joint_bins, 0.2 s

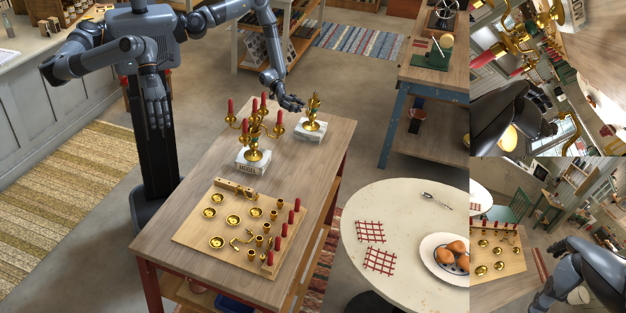R joints 78 44 -46 90 -124 92 -128, 605 -26 425, 0 0 -100, 100 0 0, 96, tips 17 -13 122, 29 106 123, 6 107 125, -18 107 121. L joints 42 112 -114 102 -78 -64 104, 397 599 213, 65 74 -17, -76 65 -5, 29, tips 17 -24 123, 26 -70 124, 6 -69 124, -13 -40 66. Torso joints 793. Base. Camera 1801 -153 1205, -74 24 -63, 31 95 0

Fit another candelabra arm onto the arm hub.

128 128 128 127 128 128 128 255 128 128 128 128 128 128 128 128 128 128 128 128 155 156 128 145 136 187 141 82 128 128 128 128 128 128 128 128 128 128 128 128 128 128 128 128
